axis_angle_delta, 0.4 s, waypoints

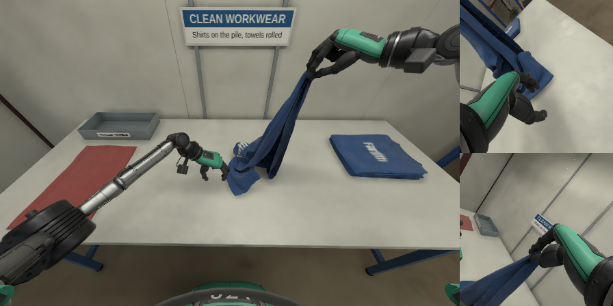R 540 -210 1262, 45 45 -77, 54 55 64, 0, tips 12 36 125, 23 44 124, 7 51 127, -10 43 56, -22 42 51. L 492 60 875, 1 0 -100, -11 99 -1, 52, tips 15 -13 124, 24 -80 125, 6 -80 125, -10 -40 66, -21 -39 60. Base. Head 0 43. Camera 98 0 1409, 71 0 -71, 0 -100 0

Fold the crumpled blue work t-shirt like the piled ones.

right position: 0.0 0.0 0.1; rotation: 0.41 -0.78 -0.47 0.1; thumb: 1.0 4.7 -2.7; index: -0.7 -1.8 -1.1; middle: -0.4 -2.4 -1.7; ring: 0.0 0.0 0.0; little: 0.1 0.0 0.0
left position: 0.0 0.0 0.1; gripper: 5.2; thumb: 0.0 0.0 0.0; index: 0.0 0.0 0.0; middle: 0.0 0.0 0.0; ring: 0.0 -0.1 0.0; little: 0.0 0.0 0.0
base: 0.0 -0.1 0.0
head: -1.0 -0.3
